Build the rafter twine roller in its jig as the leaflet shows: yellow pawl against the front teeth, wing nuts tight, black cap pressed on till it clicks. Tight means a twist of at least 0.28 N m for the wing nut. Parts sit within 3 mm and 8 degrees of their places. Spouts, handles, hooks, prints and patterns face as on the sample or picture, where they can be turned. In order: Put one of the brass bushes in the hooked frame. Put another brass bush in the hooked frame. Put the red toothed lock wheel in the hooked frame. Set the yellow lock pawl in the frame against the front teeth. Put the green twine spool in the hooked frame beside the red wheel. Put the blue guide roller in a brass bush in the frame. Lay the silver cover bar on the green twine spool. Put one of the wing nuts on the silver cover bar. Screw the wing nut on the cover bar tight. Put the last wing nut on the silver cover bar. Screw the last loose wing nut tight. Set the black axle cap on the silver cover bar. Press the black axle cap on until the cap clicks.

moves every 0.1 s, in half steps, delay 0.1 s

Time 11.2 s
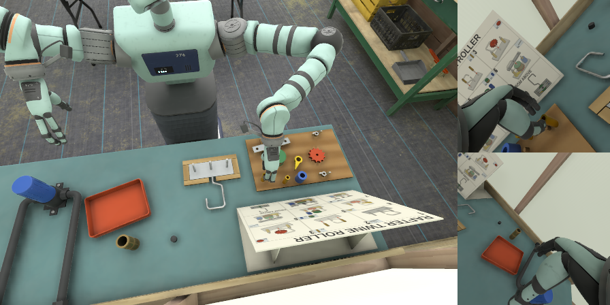C562 R401613327500600500517500401081t513490603i518589604m503590605e332589381 L533663318500600500484500599019t513476603i519444604m506444604e575606400

L497522501t499506501
L500520500m500496501
L499514502498500499500t500503501
L499508502
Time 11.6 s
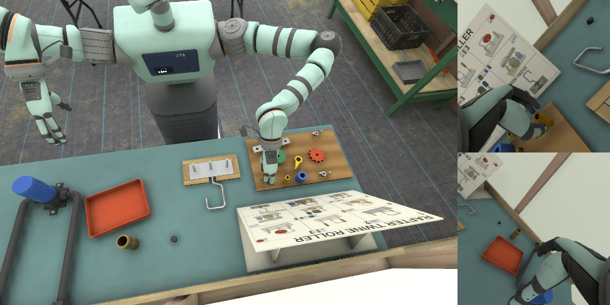C562 R401613327500600500517500401081t513490603i518589604m503590605e332589381 L533668318500600500484500599027t512480604i520441605m506441605e575608399

hold
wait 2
Lt500494500i500504500m500504500
hold
Lt500495500i500505500m500504500
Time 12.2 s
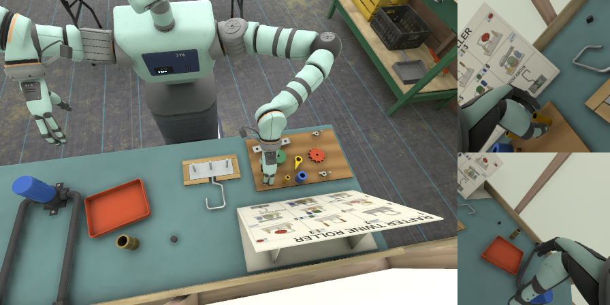C562 R401613327500600500517500401081t513490603i518589604m503590605e332589381 L533669318500600499484501599025t513479605i520442605m506441605e575609399

Lt500496500i500505500m500504500
Lt500496500i500505500m500504500
Lt500496500i500505500m500504500
Lt500496500i500505500m500505500
